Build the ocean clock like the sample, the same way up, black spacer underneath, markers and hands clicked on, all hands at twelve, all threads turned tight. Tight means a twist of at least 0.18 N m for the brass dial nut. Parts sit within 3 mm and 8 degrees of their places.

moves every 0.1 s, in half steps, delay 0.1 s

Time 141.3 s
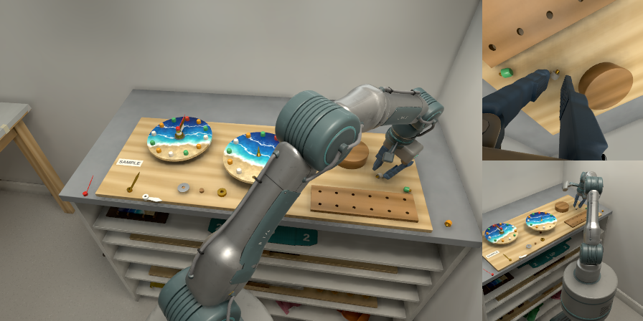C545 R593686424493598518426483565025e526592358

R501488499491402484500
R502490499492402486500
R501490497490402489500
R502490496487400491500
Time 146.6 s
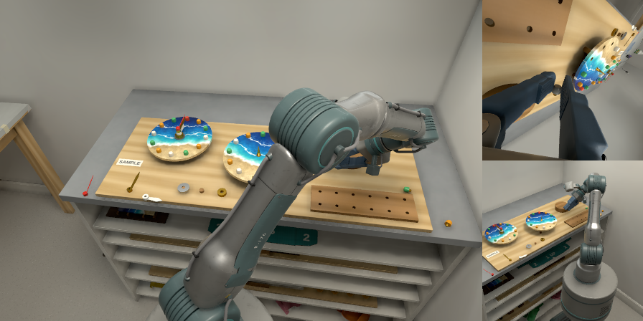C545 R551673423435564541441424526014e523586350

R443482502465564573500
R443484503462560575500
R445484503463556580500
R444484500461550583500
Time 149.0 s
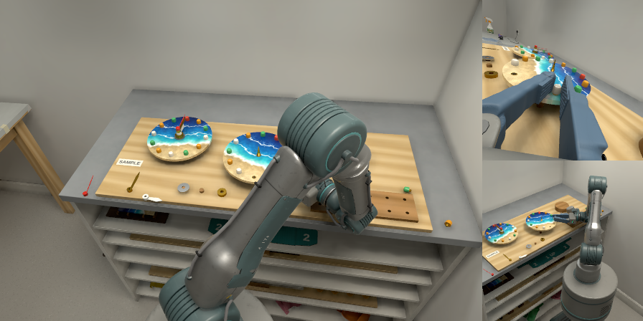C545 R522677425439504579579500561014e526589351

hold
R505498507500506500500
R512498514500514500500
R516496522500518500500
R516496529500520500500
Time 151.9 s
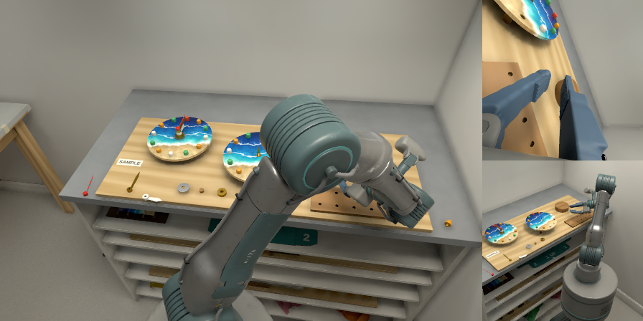C545 R568672412476547585552433553022e518578333

R619518423467472413500
R620518422465468415500
R621520424464466420500
R621522425462466427500
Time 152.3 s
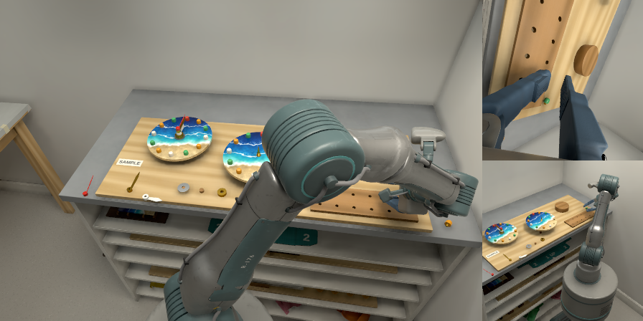C545 R594677396497575566493434575022e519578330

R620526427462468436500
R618528430464470444500
R604532444469474453500
R584534462474478464500
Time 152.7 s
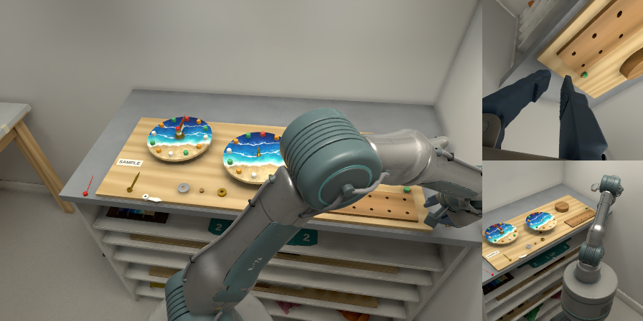C545 R620683381518587547454466582022e526582330

R548532485484486480500
R518526502493496493500
R502514507
hold
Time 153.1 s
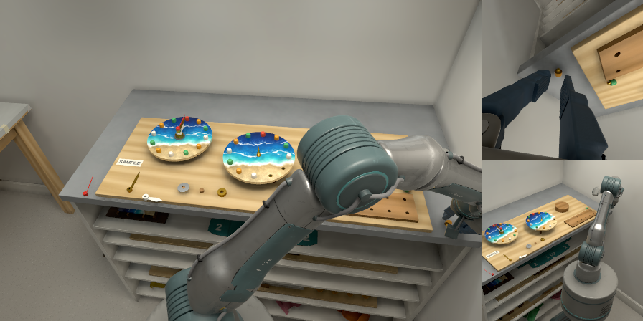C545 R626688380523588541446476581022e531585331

hold
R496498499
R498500501500498500500
R502508509500496500500
R508516515500494500500
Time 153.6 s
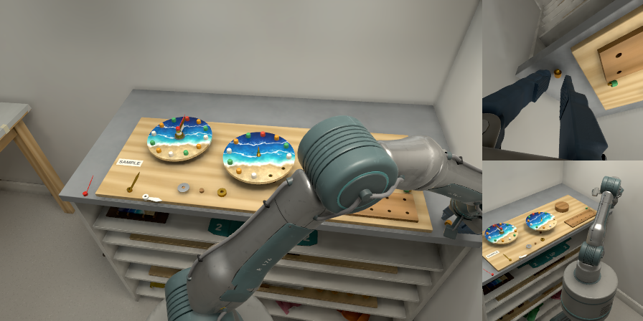C545 R627689381522588541445476580022e532586332

R508522515500494500500
R505522510500494500500
R503518505
R499516502
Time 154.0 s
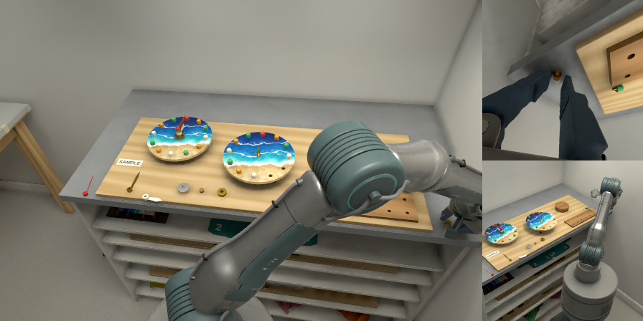C545 R629695383521588542442476578022e535590334

R498510499
hold
hold
R496502499500500500490
hold
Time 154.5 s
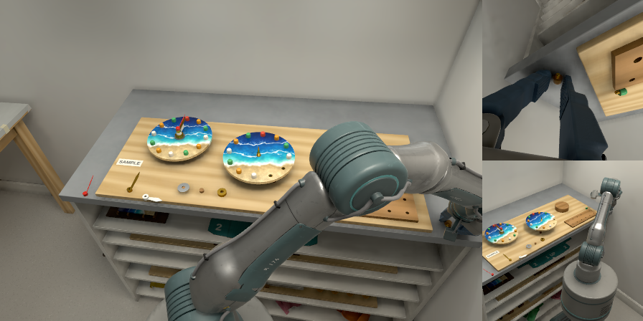C545 R629696384521588542442477578022e536590334

hold
hold
hold
hold
hold
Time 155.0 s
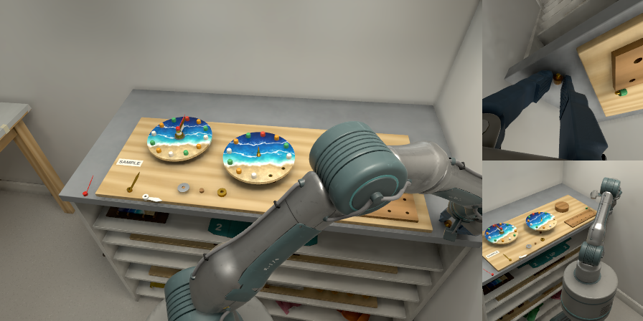C545 R629696384521588542442477578014e536590334

hold
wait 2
R496490499
R495480503501498498500
R489466515501492496500
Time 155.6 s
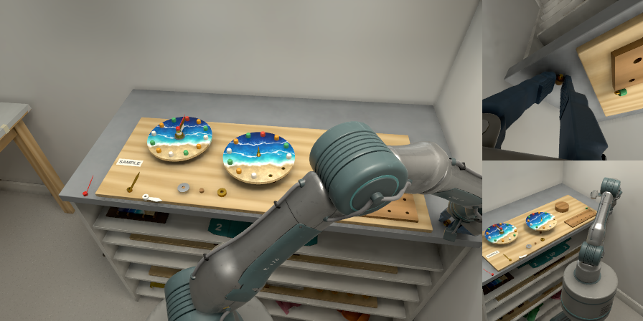C545 R629695384521588542442477578014e535589334

R479462529501486496500
R473466544501482498500
R468472554501476498500
R464478556501474498500
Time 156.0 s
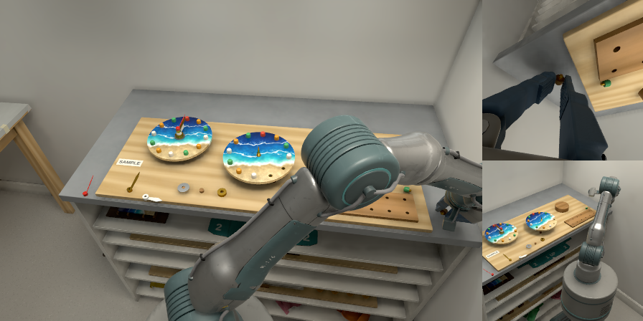C545 R624689391518588545433477571014e532587336

R461482559500472500500
R462488559500470500500
R462494559500470500500
R463498560499472502500
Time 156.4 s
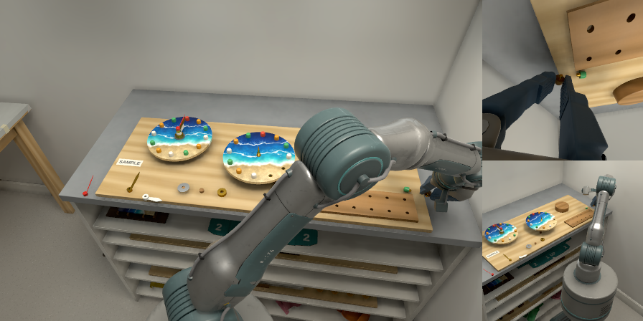C545 R617686404509588547419478555014e531588341

R464506556500474503500
R469518545500478503500
R479524530500484503500
R487522515500492503500
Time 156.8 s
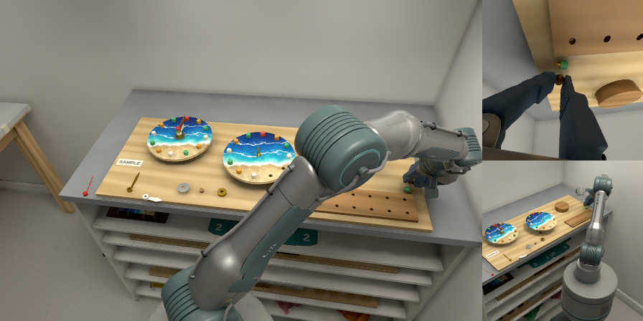C545 R610689415499588547411478540014e533592347

R495514504
R499504498
R497500497
hold
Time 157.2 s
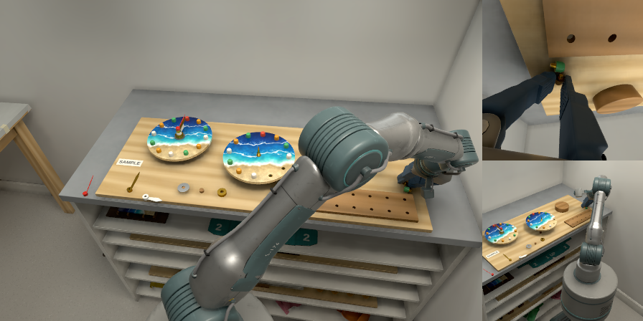C545 R609692417497588547411477538014e534593347

hold
R499496498500500500508
hold
hold
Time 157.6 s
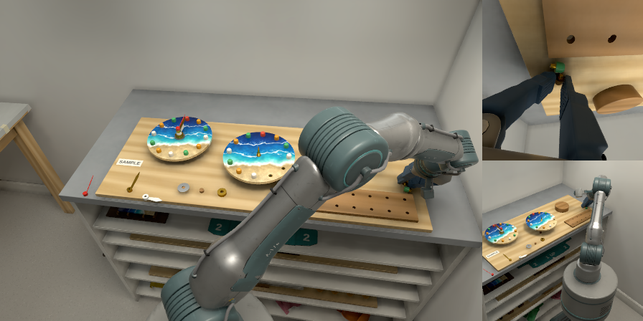C545 R609692417497588547411477538021e534593347

hold
R499494498
R499478498
R499462498498506501500
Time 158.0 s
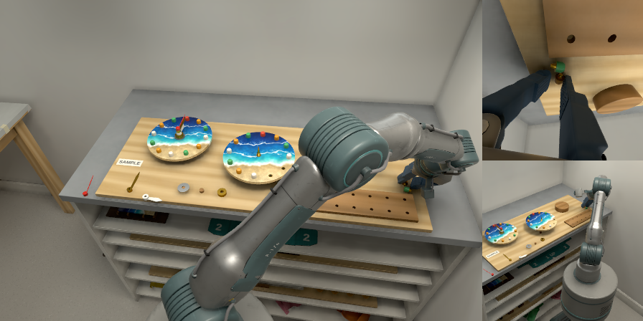C545 R609691417497588547411476538022e534593347

R499464499492532512500
R497476500486560523500
R497486500483580531500
R498488499481592531500
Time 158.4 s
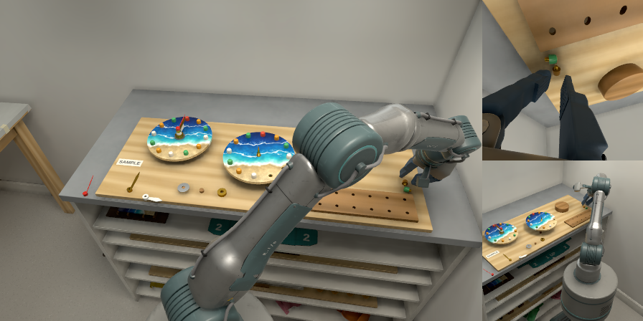C545 R609685417500592540436469571022e531591348

R500488496482598529500
R499490498483600524500
R500490498484602518500
R500492498487602515500
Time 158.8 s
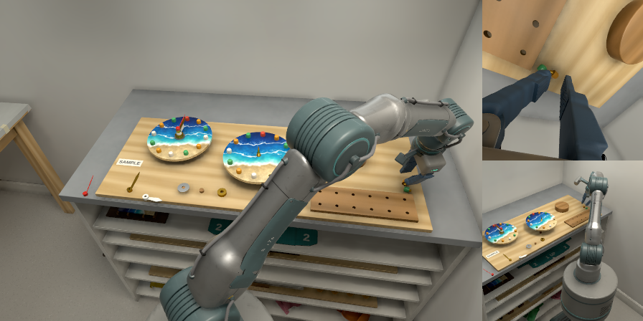C545 R610684416506597526507474596022e529591352

R499492496490602510500
R501490497492604506500
R501490497492604503500
R500492497496604498500
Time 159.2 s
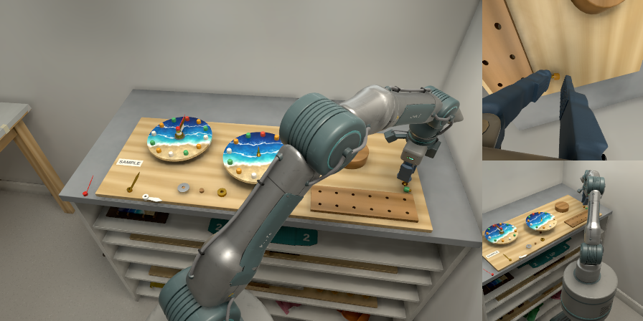C545 R610683416513598512573482566022e527591355

R500492497498604493500
R501490498501602489500
R502494499503592486500
R502500498502574488500
